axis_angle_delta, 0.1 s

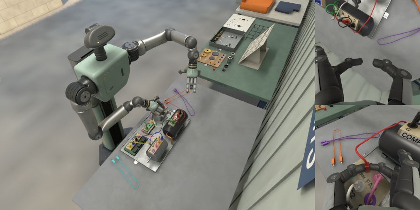R 370 193 84, 55 62 -56, 76 -65 2, 4, tips 0 -13 129, 23 78 145, 0 9 131, -23 78 145. L 513 330 246, 23 -38 -90, -34 83 -44, 21, tips 0 21 129, 23 -101 131, 0 -18 131, -23 -101 130. Base. Camera 905 -640 1247, -38 54 -75, 84 55 -4

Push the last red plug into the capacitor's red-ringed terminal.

right position: 0.0 0.0 0.3; rotation: 0.92 -0.37 -0.13 0.1; gripper: 0.0; thumb: 0.0 1.0 -0.7; index: 0.0 1.0 -0.6; middle: 0.0 -1.8 -1.4; ring: 0.0 1.2 -0.6
left position: 0.0 0.0 0.1; rotation: 0.96 -0.27 -0.08 0.1; gripper: 2.1; thumb: 0.0 0.0 0.0; index: 0.0 -0.3 -0.2; middle: 0.0 0.0 0.0; ring: 0.0 -0.2 -0.2
base: 0.0 0.0 0.0
